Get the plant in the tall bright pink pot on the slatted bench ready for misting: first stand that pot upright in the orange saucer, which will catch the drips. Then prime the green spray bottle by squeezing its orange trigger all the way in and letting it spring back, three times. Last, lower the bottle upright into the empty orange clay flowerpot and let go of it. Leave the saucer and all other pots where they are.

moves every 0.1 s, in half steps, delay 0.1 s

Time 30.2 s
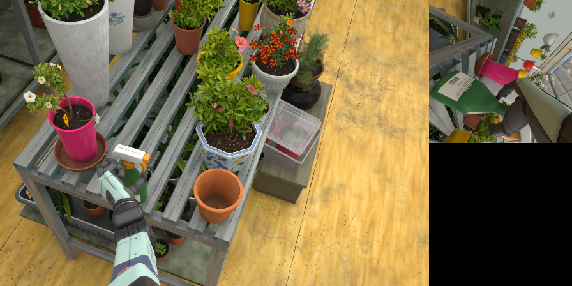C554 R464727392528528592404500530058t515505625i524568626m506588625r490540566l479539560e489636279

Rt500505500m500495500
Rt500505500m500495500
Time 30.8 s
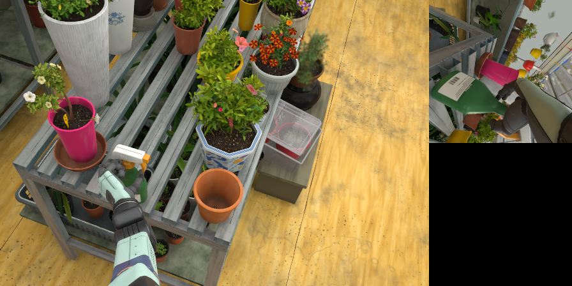C554 R464728392528528592404500530044t515515625i524569626m506578625r490540566l479539560e489636279

Rt500505500m500495500
Rt500505500m500495500
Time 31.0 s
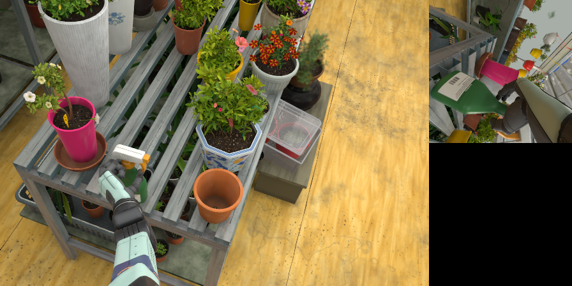C554 R464728392528528592404500530040t515517625i524569626m506576625r490540566l479539560e489636279

Rt500505500m500495500
Rt500505500m500495500
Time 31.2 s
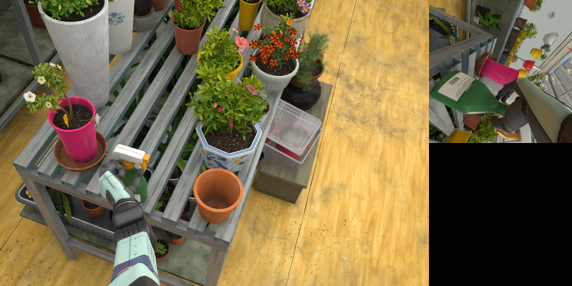C554 R464728392528528592404500530035t515520625i524569626m506572625r490540566l479539560e489636279

Rt500505500m500495500
Rt500505500m500495500
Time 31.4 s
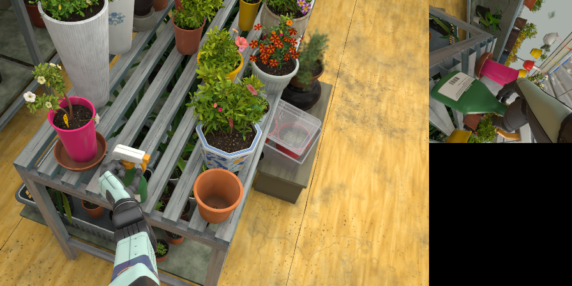C554 R464727392528528592404500530032t515522625i524569626m506570625r490540566l479539560e489636279

Rt500505500m500495500
Rt500505500m500495500
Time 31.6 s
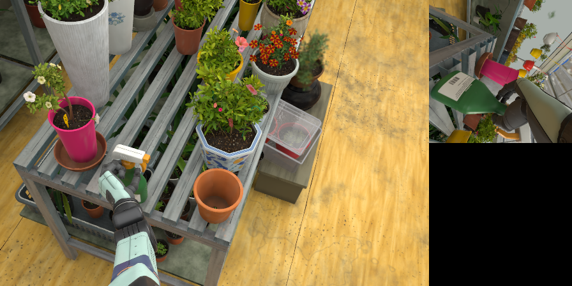C554 R464728392528528592404500530028t515525625i524569626m506567625r490540566l479539560e489636279

Rt500503499i500497499m500498499
Rt501515496i499491498m500493497r500500498l500500498
Rt502526491i498485496m500488495r500500497l501500497
Rt503531488i498483495m500486494
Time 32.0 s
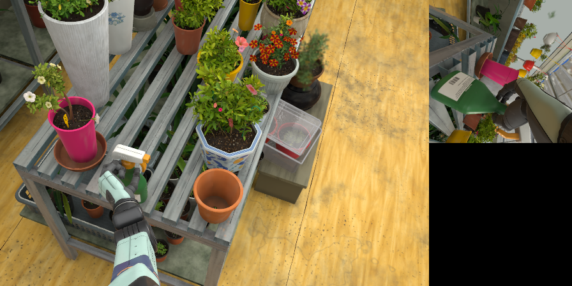C554 R464727392528528592404500530025t515526624i524568625m506566625r490540566l479539560e489636279

Rr500500497l501501497
Rt503531488m499486494r500500497
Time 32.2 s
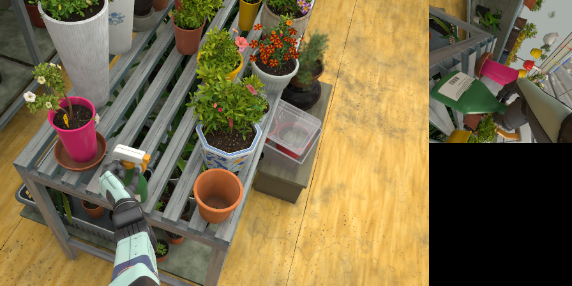C554 R464727392529528592405500530023t515527624i523566625m507565625r490540564l479539558e489636279

Ri498484495m499485494r500500497l501500498
Rr500500497l500500498
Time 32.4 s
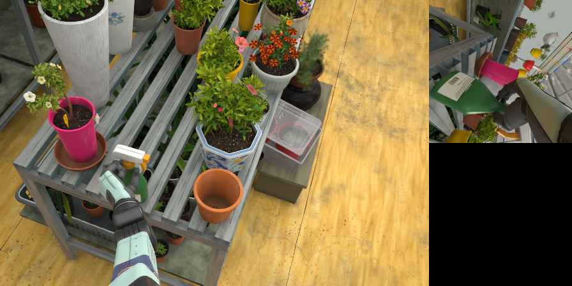C554 R464727392528528592405500530023t515528624i524566625m507565625r490540562l479540556e489636279

hold
Rr500500497l500500498
hold
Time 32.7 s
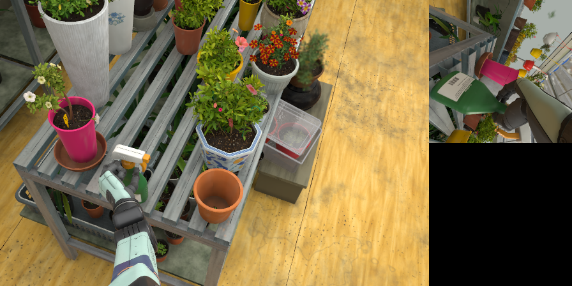C554 R464727392528528592404500530022t515528624i523566625m507565625r491540560l479540554e489636279

R500496500r500501498l500501498
R502486499
R511470498500504500500
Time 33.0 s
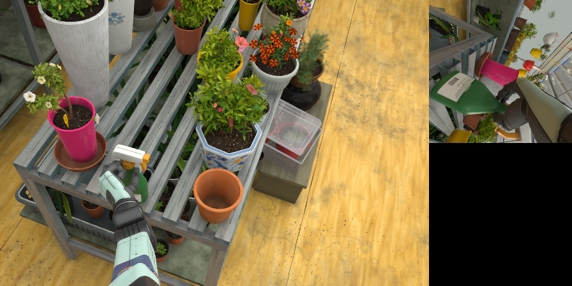C554 R464727392528528592404500530022t515528624i523566625m507565625r491540558l479540552e489635279

R533448495500514500500r499501499l500501499
R557430490500524500500
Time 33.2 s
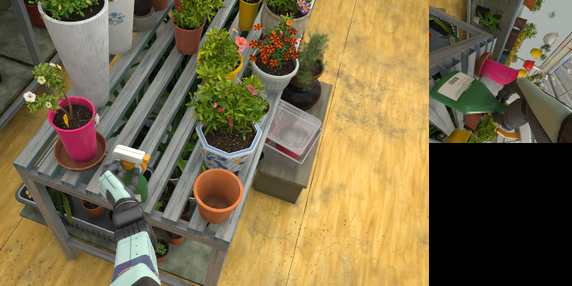C554 R464726392529528592405500530022t516528624i524566625m507565625r491541558l479541552e490635278

R575414483500532500500
R584406481500536500500m498485493r500501499e529462420
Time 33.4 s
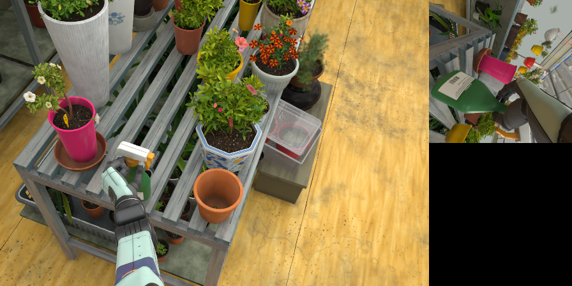C554 R470720391536528589407500537022t517528624i524566625m507565625r490541557l478541551e493630272

R582396479501538502500e522466412
R584396481500540500500e515474410
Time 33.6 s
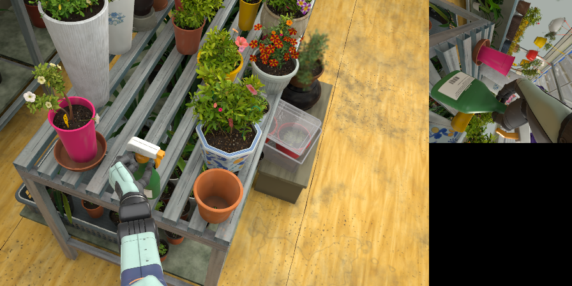C554 R475714390542528586410500544022t517528624i524566625m507565625r490541557l478541551e495629269

R588400480500542500500
R594414483500544500500
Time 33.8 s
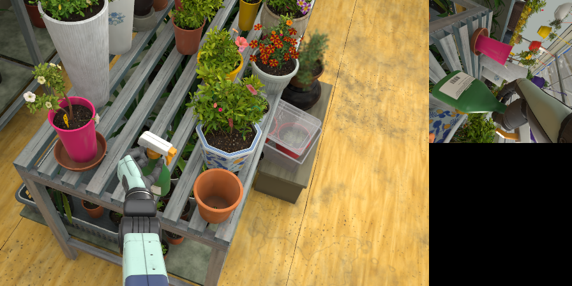C554 R484704388553528580417500556022t517528624i523566625m506564625r490542556l478541551e497625258

R599434486501542502500
R604454492500540500500
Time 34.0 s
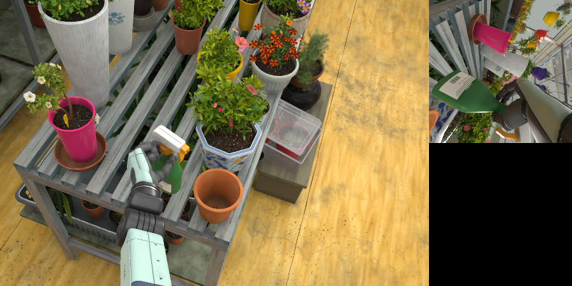C554 R492697386562528573424500565022t517528624i523566625m506564625r490542556l478541551e497625254

R610474496500538500500
R608488500500536500500t500530488r500501499
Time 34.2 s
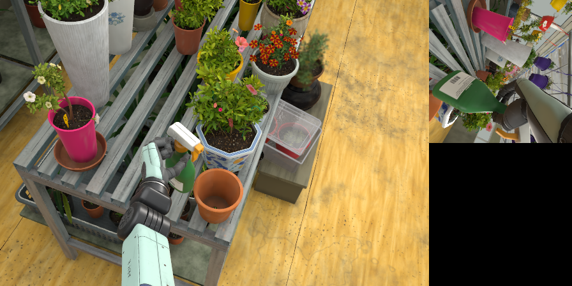C554 R498694385568528568430499571022t517528624i523566625m506564625r490542556l478541551e498624253

R602496502502534499500
R588500501502528499500
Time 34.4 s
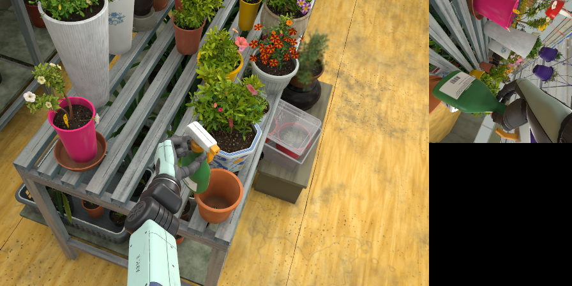C554 R510693385576529559439499579022t516528624i523566625m506564625r490542556l478541551e497625253

R567502501502520499500e485508513
R543502500500514500500
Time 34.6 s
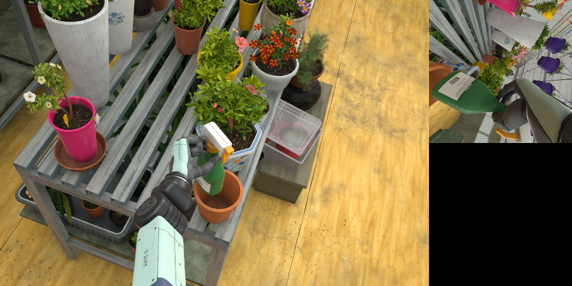C554 R516693385579528554444499583022t516528624i523566625m506564625r490543556l478541551e497625254

R524500500
hold
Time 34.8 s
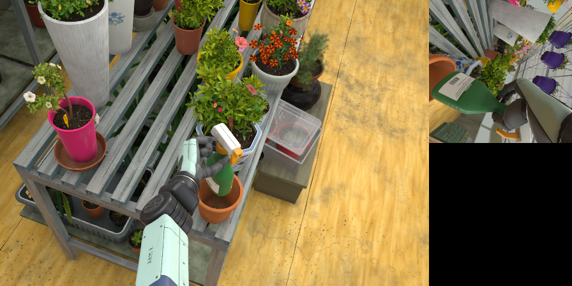C554 R520693385582528550448499585022t516528624i523566625m506564625r490543556l478541551e496626255

hold
hold
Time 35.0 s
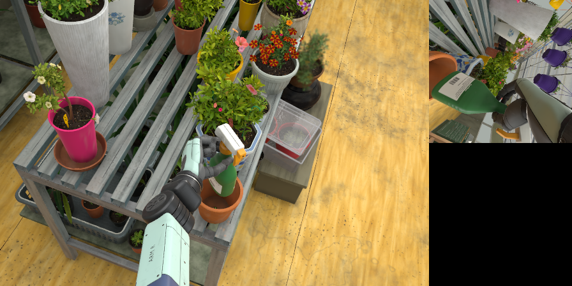C554 R521693385583528549449499586022t516528624i523566625m506564625r490543556l478541551e496626255

R499510498
R499524496500500503500
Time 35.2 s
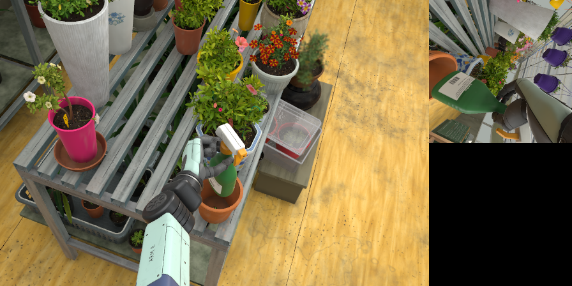C554 R521694385583528549449499586022t516528624i523566625m506564625r490543556l478541551e496626255

R500548494
R500568494498500504500
